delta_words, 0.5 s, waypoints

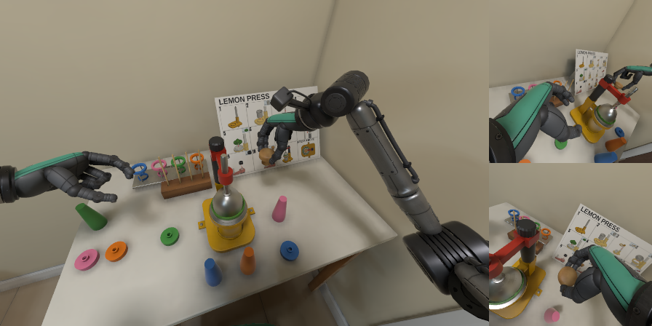R 64 295 353, -22 97 -9, -37 0 93, 35, tips 15 21 124, 24 71 125, 6 71 125, -10 43 56, -22 42 51. L -255 283 236, 83 55 -3, -2 -2 -100, 50, tips 15 -14 124, 24 -79 125, 6 -79 125, -10 -40 66, -21 -39 59. Base. Camera 522, 1 68 73, 100 -1 0

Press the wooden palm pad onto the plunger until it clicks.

R left 69 up 117 near 63 tipaway 1 ccw 5 tipright 1 close 15t501518496i499492498m500492498r500500500l500500500 L right 0 close 1t500499500i500500500m500500500r500500499l500499500 B500500500
